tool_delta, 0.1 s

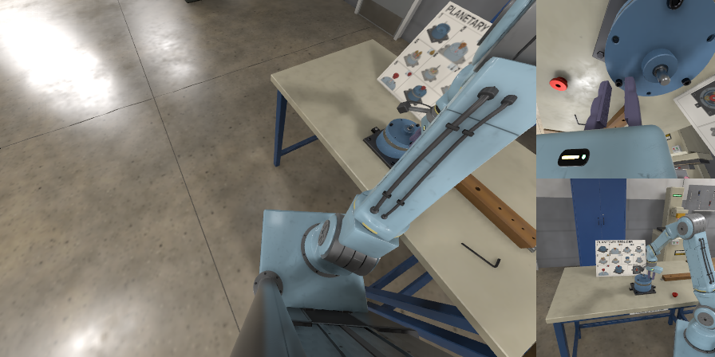R 473 464 366, 0 100 1, 34 -1 94, 21. Camera 1428, 0 90 43, 100 0 0

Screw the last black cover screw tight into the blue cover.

R504498501500500444500
